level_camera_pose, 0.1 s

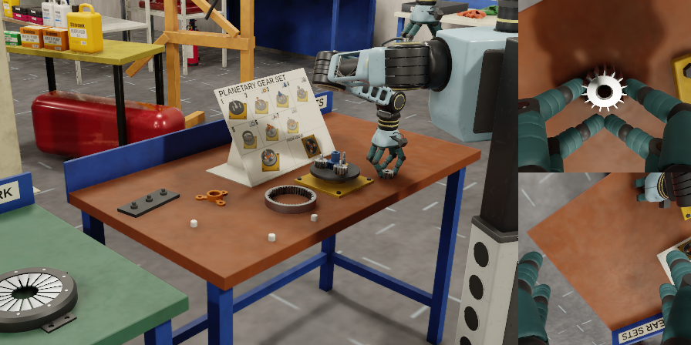R 499 359 1947, 0 100 0, -96 0 -27, 112, tips 19 -66 131, 19 66 131, -19 66 131, -19 -66 131. L 390 704 1815, 0 100 0, -91 0 -40, 33, tips 19 24 130, 19 -25 131, -19 -7 125, -19 7 125. Base. Camera 723, 0 37 93, 100 -1 0
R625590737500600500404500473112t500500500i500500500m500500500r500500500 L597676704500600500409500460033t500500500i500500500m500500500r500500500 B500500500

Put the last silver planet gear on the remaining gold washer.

L597676704500600500409500460018t500493499i500511498m500492504r500508504
